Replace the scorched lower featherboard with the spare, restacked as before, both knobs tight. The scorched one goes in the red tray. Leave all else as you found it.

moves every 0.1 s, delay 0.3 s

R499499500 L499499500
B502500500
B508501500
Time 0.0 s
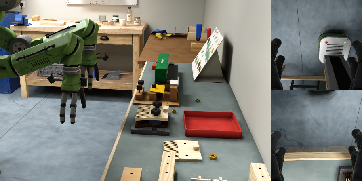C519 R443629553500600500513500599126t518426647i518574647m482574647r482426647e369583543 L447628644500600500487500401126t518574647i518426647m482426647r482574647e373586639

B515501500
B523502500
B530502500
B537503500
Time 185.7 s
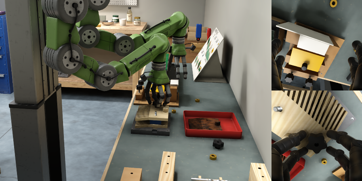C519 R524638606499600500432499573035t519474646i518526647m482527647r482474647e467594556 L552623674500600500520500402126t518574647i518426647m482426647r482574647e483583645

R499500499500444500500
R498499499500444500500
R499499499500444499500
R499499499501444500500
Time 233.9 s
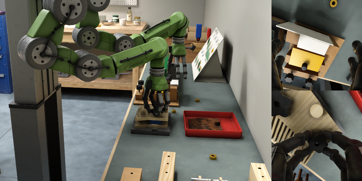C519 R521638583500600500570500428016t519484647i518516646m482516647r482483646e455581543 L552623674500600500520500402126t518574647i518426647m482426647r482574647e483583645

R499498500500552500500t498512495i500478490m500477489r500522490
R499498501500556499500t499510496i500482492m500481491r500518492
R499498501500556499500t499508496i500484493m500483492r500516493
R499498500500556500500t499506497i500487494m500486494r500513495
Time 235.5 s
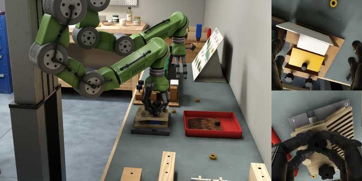C519 R521638583500600501407499537008t520489645i518513646m482513646r482487645e458597544 L552623674500600500520500402126t518574647i518426647m482426647r482574647e483583645

R499499499501551500500e502502500
R499499499500545500500e501499500
R499499499500540500500e501498500
R499499499500536500500
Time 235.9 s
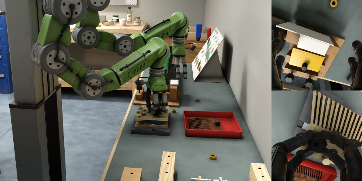C519 R521638583501600500475500597008t520489645i518513645m482513646r482487645e458599545 L552623674500600500520500402126t518574647i518426647m482426647r482574647e483583645

R498499499500533500500t499504498i500493497r500507497e501500500
R498499499500531500500m500491496r500507497e499497499 Le500501500
R498499499501530500500r500507497
R498499499501529500500t499506498i500492497m500489496r500508497
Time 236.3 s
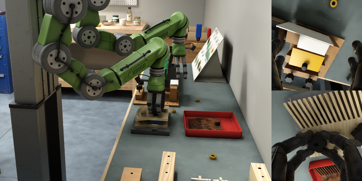C519 R521638583500600500535500594008t520488645i518512645m482513646r482488645e458599545 L552623674500600500520500402126t518574647i518426647m482426647r482574647e483583645

R497499500500527500500t499508497i500490496m500487495r500510496
R497499500500525500500t499509496i500489495m500485494r500511495
R497499500500524500500
R497499500500523500500t499509497i500490496m500486495r500509496
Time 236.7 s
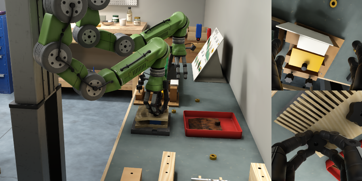C519 R521638583500600500571500570009t520487645i518512645m482514646r482489645e458599545 L552623674500600500520500402126t518574647i518426647m482426647r482574647e483583645

R497498501500522500500
R497498501501521500500
R497499501501521500500t499508496i500491496r500507496
R497499501500521500500t499508497i500493497m500488495r500505497
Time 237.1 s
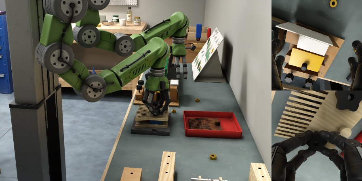C519 R521638583501600499591500542008t520487645i518511645m482514646r482490645e459600545 L552623673500600500520500402126t518574647i518426647m482426647r482574647e483583645

R498499502500520500500t499507497m500489495r500504498
R498498502500518500500t499508497i500492497m500489495
R498498502500513500500t499510496i500491496m500488495r500505497
Rt499512496i500488495r500505497
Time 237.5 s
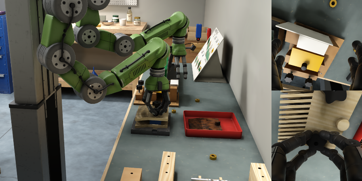C519 R521638583501600499599500516010t519486646i518512645m482514646r482492644e459602545 L552623673500600500520500402126t518574647i518426647m482426647r482574647e483583645

Rt499511496m500493498
Rm500495498
R499499500500500500500t499510496i500489495
hold
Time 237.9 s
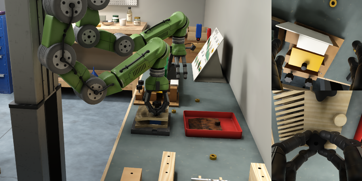C519 R521638582501600499600499502011t519485646i518513645m482509644r482492644e459602545 L552623673500600500520500402126t518574647i518426647m482426647r482574647e483583645

Rm500496498
hold
R499499499500500500500
hold
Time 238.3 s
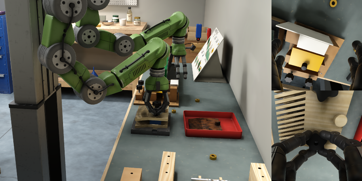C519 R521638582500600500600500504011t519485646i518513645m482508644r482492644e459602545 L552623674500600500520500402126t518574647i518426647m482426647r482574647e483583645

hold
Rt499510496m500497499
Rr500504498
R499499500t500505499i500495498m500499500r500502499
